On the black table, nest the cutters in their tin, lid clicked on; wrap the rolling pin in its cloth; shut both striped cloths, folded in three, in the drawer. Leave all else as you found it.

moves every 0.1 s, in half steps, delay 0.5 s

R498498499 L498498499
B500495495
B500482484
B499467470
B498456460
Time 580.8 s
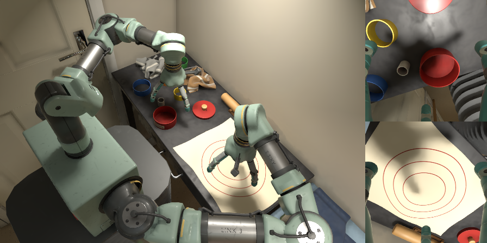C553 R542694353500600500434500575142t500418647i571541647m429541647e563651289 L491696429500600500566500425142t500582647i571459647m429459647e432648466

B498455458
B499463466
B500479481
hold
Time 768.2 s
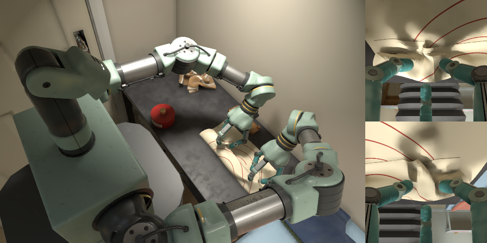C553 R563711352459587472513475404044t500470646i526515646m474515647e567631306 L540710387459587472585525453044t500530646i526485646m474485646e497637417

R494482498507500490500 L493482496507500490500
R491474496510502485500m501499499 L490476493510498485500m499500500
R489470495511506483500t500503499i495497499m506497498 L489472491512494482500t500496499i495503499m504503499
R487470494510512481500t500503500i498499500m502499500 L489474491515488481500t500497500i498501500m502501500
R487478494509522479500t500504499i495497498m505497498 L488480492515478484500t500497499i496502499m504502499
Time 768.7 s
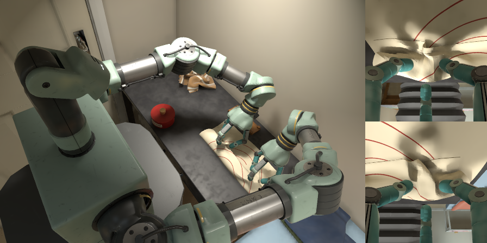C553 R563711352459587472513475404044t500470646i526515646m474515647e567631307 L540710387459587472585525453044t500530646i526485646m474485646e497637417

R487484494506530480500t500509497i488493495m512493495 L488486492516468487500t500491497i489507495m511506496
R489492495503538481500t500501501i500500501m499500501 L488490492515462491500t500497501i498501501m502501501
R489494495502542482500t500503499i496498499m504498499 L488494492515458491500t500501501i500500501m499500501
R487496494502544482500t500498502i503502503m497502503 L488496492514456493500t500495499i494503498m506504498
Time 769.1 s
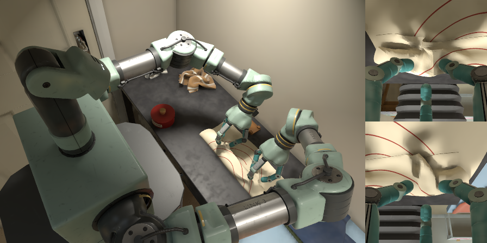C553 R562707352465591477510479403039t500471646i524514646m477513646e568628303 L539707386466591476587521455040t500528646i524486646m476486646e495634421

R488496492502544482500i500500501m500500501 L488498492515454491500t500497501i498501501m502501501
R486496493502544482500t500506498i492495497m508496497 L487498491515454491500
R487498494501546484500t500504501i497498501m503499501 L487498491515454491500t500499501i500500502m500500502
R486498493501546484500t500503501m502499501 L487496491514454493500t500496500i498501501m502501501
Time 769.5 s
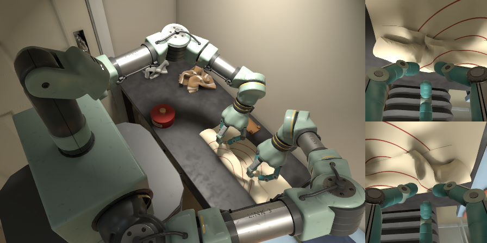C553 R561706351472595484493482402028t500476645i518511645m482510645e570625295 L538706385475595480594518471028t500523645i518490645m481489645e491631426

R487498494499546483500t500501501i500500502m500500502 L488498492514456493500t500495500i496502500m503502500
R487498494500546481500t500504501i497498501m502498501 L488498492514456493500t500496500i496502500m504502500
R487496494500546481500t500505500i496498500m503498500 L488498492514456493500t500496500i496502500m504502500
R487496494502546482500t500505500i496497500m504498500 L488498492515454491500t500496500i496502500m504502500
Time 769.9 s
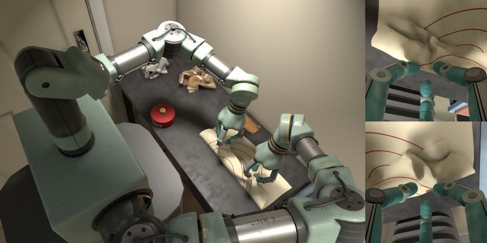C553 R560705351478597491469484406021t500479645i515509644m485509644e571624290 L537706384484597483599516495024t500521647i517490646m483490646e488631430

R487498494502546482500t500506500i495497500m504498500e500492493 L488498492517454492500t500496500i496503500m504503500
R487498494501544484500t500505500i495497500m504498500e501498496 L488498492517456492500t500495500i496503500m504503500
R487500494501542484500t500505500i495497500m504497500e500496500 L488498492514458493500t500495500i496503500m504503500
R489502495502536487500t500505500i495497500m504497500 L490502493512464493500t500495500i495502500m504502500
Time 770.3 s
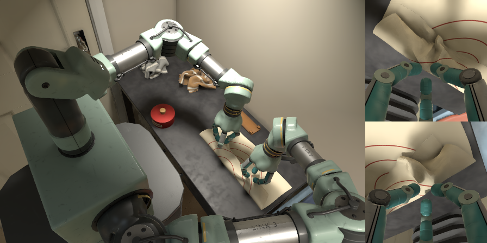C553 R558706350484599495449488415019t500481646i515508647m486508646e571624286 L536706384490599487598512517016t500516646i514492646m485491646e486631432

R491506496501528488500t500505500i495498500m504497500 L492506494508472496500t500495500i495502500m505502500
R492510497500518493500t500503499i497498498m502499499 L493510496507482497500t500498499i497502498m503501499
R494512498t500509496i488493493m511494494 L497512498t500492496i489507493m511506494
R496514499t500516491i480488486m520489487 L498514499t500484491i480512486m520512486
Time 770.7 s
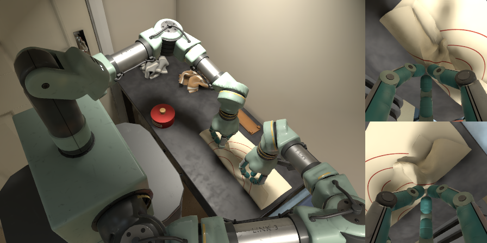C553 R557706349493600499429494430007t500488647i510505647m490506647e571624284 L534706383497600494591506540006t500511646i509495647m490494647e485631432

R497514501t500522485i472484477m527485478 L497514501t500478486i472516478m527516478
R498510499t500522486 L497510501t500478486i473516478
R498506499t500521486 L497506501
Rm526485479
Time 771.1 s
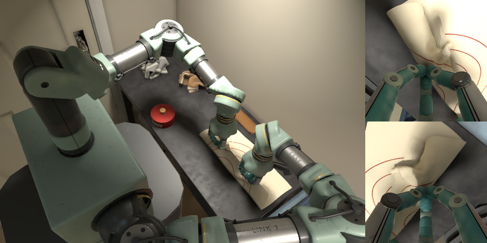C553 R556707349499600500418499443000t500492647i506504648m493504647e571624284 L534707382500600500583500555000t500507647i507496647m493496647e486631432

R497500501
hold
hold
hold
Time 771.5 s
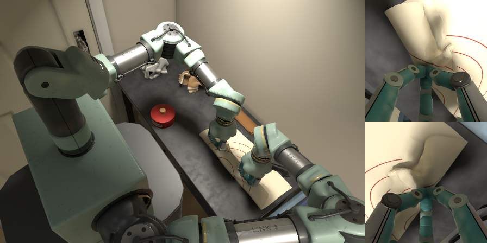C553 R556709349500600500417499444000t500494646i505503647m495503646e571625285 L534709382500600500583500556000t500506646i505497647m494497646e486633431

hold
R500496500 L500498500
R502496501 L502498501
R503496502 L503498502
R504498505 L505498503
R504500505 L505500503
R502502504 L504500505
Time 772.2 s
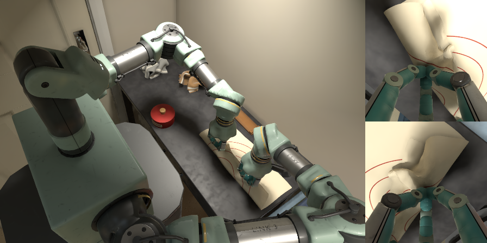C553 R556710349500600500417500444000t500494646i505503647m495503646e571626285 L534710382500600500583500556000t500506646i505497647m494497646e486633431

R502502504 L502502504
R502502501 L501502503
hold
hold
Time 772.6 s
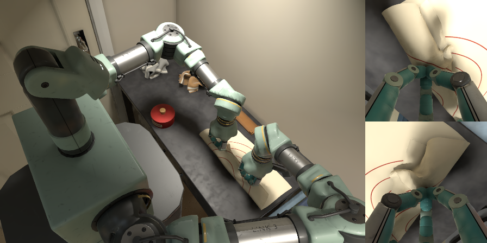C553 R557710349499600500417499444000t500494646i505503647m495503646e571626285 L534710382500600500583500556000t500506646i505497647m494497646e486633431

hold
R497500501 L497502501
hold
R499500502 L499502502
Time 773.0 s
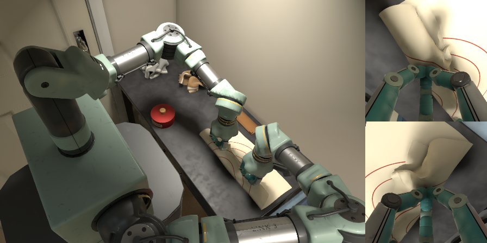C553 R558710350500600500417499444000t500494646i505503647m495503646e571626285 L535710383500600500583500556000t500505646i505497647m494497646e487633431

R502500501 L501502503
R505500503 L506502506
R509500508 L509502508
R512500510 L512502510
R514500512 L514502512
R516500513 L516502513
R516502513 L514504512
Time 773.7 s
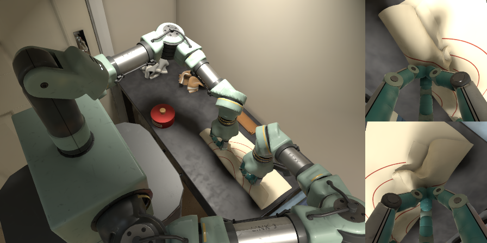C553 R558710350500600500417500444000t500494646i505503647m495503646e571626286 L536710383500600500583500556000t500505646i505496647m494496646e487633431

R517502511 L516504513
R517504511 L514506512
R516504513 L516506513
R516506513 L516508513
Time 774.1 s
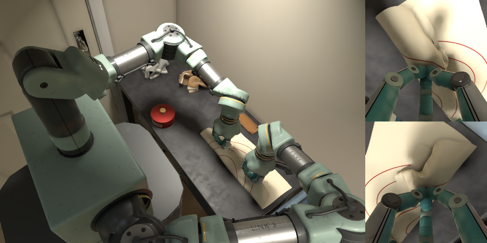C553 R560710351500600500417500444000t500494646i505503647m495503646e571626287 L538710385500600500583500556000t500505646i505496647m494497646e487633430

R516508513 L516508513
R514508512 L516510513
R515510510 L514512512
R515510510 L514514512
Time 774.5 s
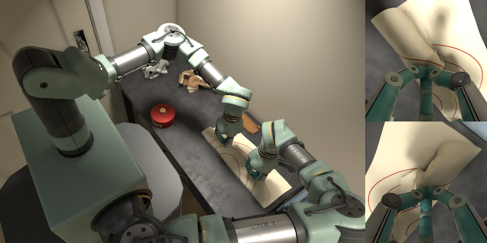C553 R563710353500600500417500444000t500494646i505503647m494503646e571626288 L540710386500600500583500556000t500505646i505497646m494497646e487633430

R515510510 L512514510
R514504512 L512514510
R514502512 L511512509
R512502510 L511504509
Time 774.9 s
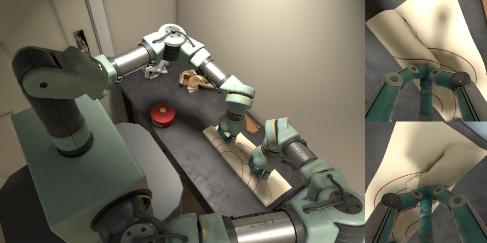C553 R565711355500600500417500444000t500494646i505503647m494503646e571627289 L543710388500600500583500556000t500505646i505497646m494497646e488633429

R509502508 L507502507
R506502506 L506502506
hold
hold
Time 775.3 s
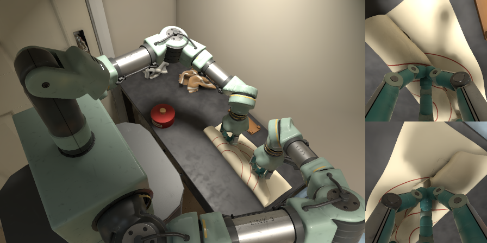C553 R568713357499600500417499444000t500494646i505503647m495503646e571628291 L546712390500600500583500556000t500505646i505497647m494497646e489635428

L500498500
hold
hold
hold
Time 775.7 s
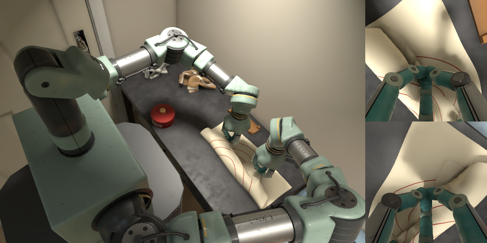C553 R570713358499600500417499444000t500494646i505503647m495503646e570629292 L547714391500600500583500556000t500505646i505497647m494497646e489635427

R497492498 L496492499
R497486498 L494484498
R493472496 L492472497
R490462493 L489464495
R483458489 L483458489
R473460482 L475460483
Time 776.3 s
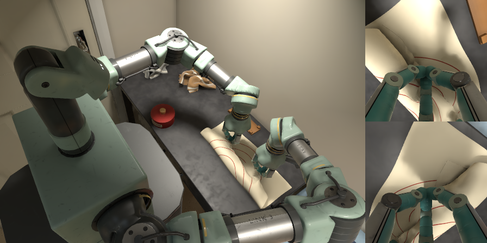C553 R570714358500600500417499444000t500494646i505503647m495503646e570629292 L548714391500600500583500556000t500505646i505497647m494497646e490636427

R462470475 L463468476
R452478468 L453478469
R442488461 L442488464
R437492458 L436492460
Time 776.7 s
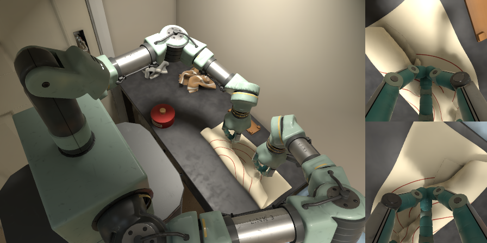C553 R570711358500600500417500444000t500494646i505503647m495503646e570627292 L547711391500600500583500556000t500505646i505497647m494497646e489634428

R433496456 L435496457
R435498457 L437500458
R442504461 L447508465
R452512468 L457516471
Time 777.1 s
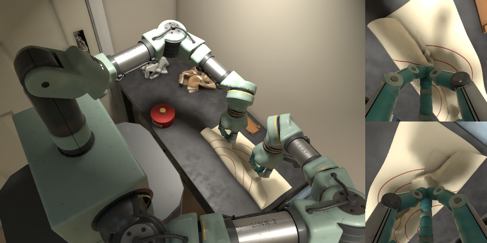C553 R564706354500600500417500444000t500494646i505503647m495503646e571624288 L542706388500600500583500556000t500505646i505497647m494497646e488630429

R465522477 L472526481
R476530486 L483532489
R487532494 L492532497
R494530498 L499526502
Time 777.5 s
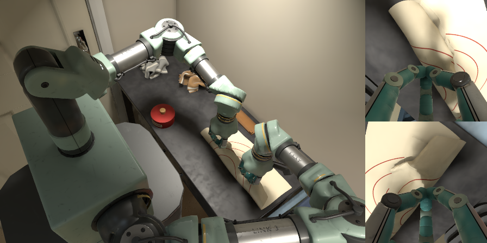C553 R555705348500600500417500444000t500494646i505503647m495503646e571623284 L533705381500600501583499556000t500505646i505497647m494497646e486630431

R502522504 L504518505
R507514507 L509510508
R511504509 L512502510
R514498512 L514496512
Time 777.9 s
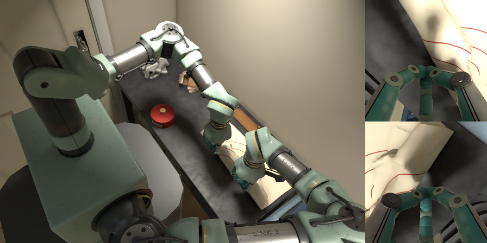C553 R550709344500600500417500444000t500494646i505503647m495503646e571626282 L529710378500600500583500556000t500505646i505497647m494497646e486633431

R514494512 L514492512
R516492513 L515490510
R517490511 L517490511
R517492511 L517492511
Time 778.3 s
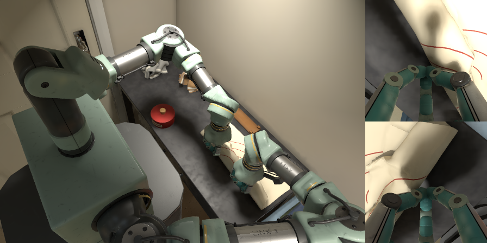C553 R550713345499600500417499444000t500494646i505503647m495503646e571628283 L530713379500600500583500556000t500505646i505497647m494497646e486635431

R517492511 L516492513
R516492513 L516492513
R516492513 L516492513
R516494513e498494513 L516494513
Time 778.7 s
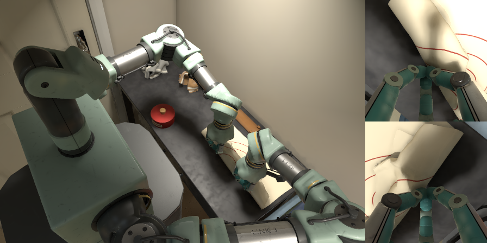C553 R552712346499600500417499444000t500494646i505503647m495503646e571628283 L532712381500600500583500556000t500505646i505497647m494497646e486635431

R516494513 L516494513
R517496511 L516496513
R517496511 L516496513
R517496511 L516498513
